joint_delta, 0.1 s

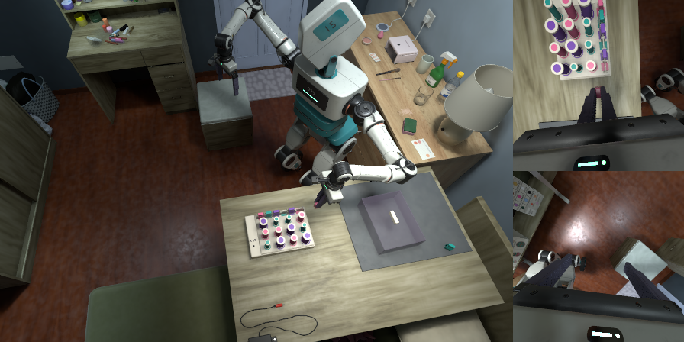R joints -15 124 29 107 -56 90 -150, 381 -355 252, 0 0 -100, 0 -100 0, 128. L joints 76 75 -57 105 -89 100 4, 444 393 164, 16 -8 -98, -43 -90 0, 11. Torso joints 303. Base. Camera 985 658 1375, -31 -40 -86, -78 62 -1

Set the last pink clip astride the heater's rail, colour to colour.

R500499500500500500500500 L504424479470465488516489 B500500500
